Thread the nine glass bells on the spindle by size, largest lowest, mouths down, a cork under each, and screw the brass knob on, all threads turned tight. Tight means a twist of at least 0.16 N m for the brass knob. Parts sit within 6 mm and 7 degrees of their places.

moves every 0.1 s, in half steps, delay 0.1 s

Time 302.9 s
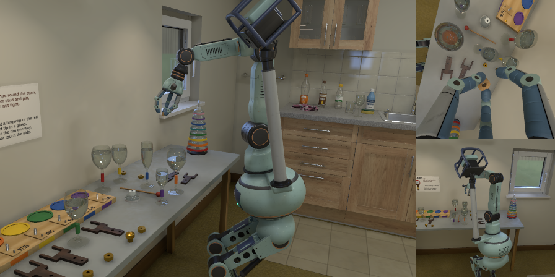C513 R453559630467594490416475548028t500491648i525514647m476515647e559492651

R482480595503540500500
R483480599501540499500
R489482605500538500500
R493484606501536501500
R500486610503534500500
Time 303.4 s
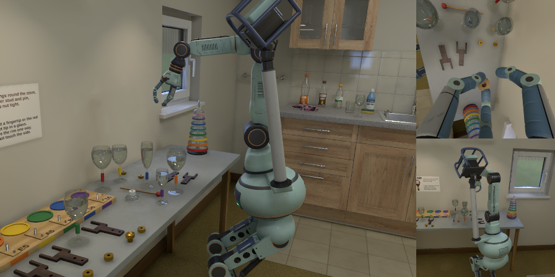C513 R449553656466594502438476575028t500491648i525514647m476515647e557492646

R503486610503530500500
R507490612503528500500
R513492609501524499500
R520494607501520499500
R526496607503518500500
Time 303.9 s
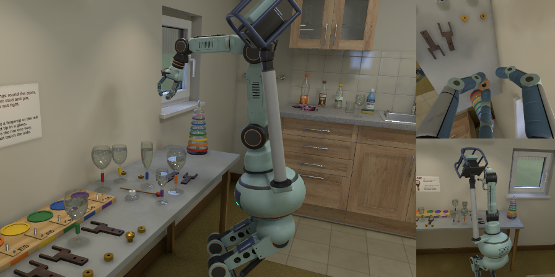C513 R451549685468594511459476588028t500491648i525514647m476515647e550493643

R530498606503514500500
R536500603501510501500
R540502605500508500500
R541504600501506499500
R546506599
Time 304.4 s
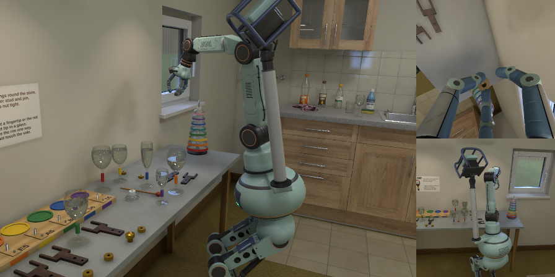C513 R460548713468594514470476592028t500491648i525514647m476515647e542494645

R551506596503498500500
R555508595503496500500
R557510593501494499500
R560512590500492500500
R561512589500492500500
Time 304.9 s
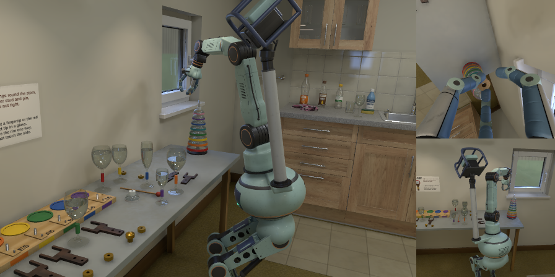C513 R474550739469594514468476592028t500491648i525514647m476515647e536495655

R565512587501490499500
R562516582503488500500
R550526563501490501500
R531534540501494499500
R513524518
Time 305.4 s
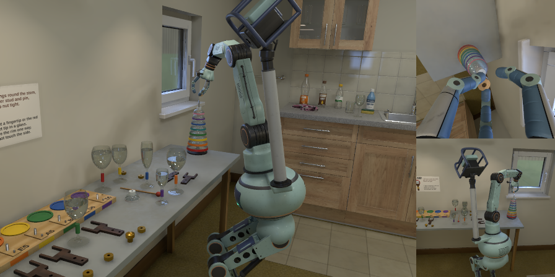C513 R490555761467594511459476588028t500491648i525514647m476515647e534498671

hold
R500500500500500500500
hold
R497502500
R489504503496498501500
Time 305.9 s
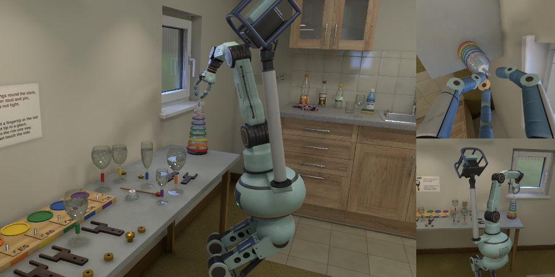C513 R491558763467594511458476587028t500491648i525514647m476515647e534499673

R482506507492496503500
R480506511490496504500
R483506509490496504500
R489504503
hold
